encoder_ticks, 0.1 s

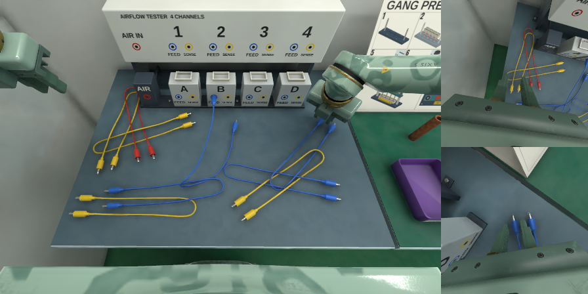R joints 99 46 -116 99 -139 81 -98, 544 -299 31, 26 -23 -94, -67 -74 0, 26. L joints 127 73 -113 123 111 -91 77, 470 337 214, 34 0 -94, -1 -100 0, 26. Torso joints 287. Base. Head 0 59. Camera 155 0 506, 51 0 -86, 0 -100 0
3178,2566,731,3174,467,2966,936,26,3495,2883,767,3451,3306,1013,2920,26,287,0,0,2048,2049,2719

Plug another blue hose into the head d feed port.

3158,2560,731,3161,459,2950,949,26,3495,2883,767,3450,3306,1014,2920,26,287,0,0,2048,2049,2719
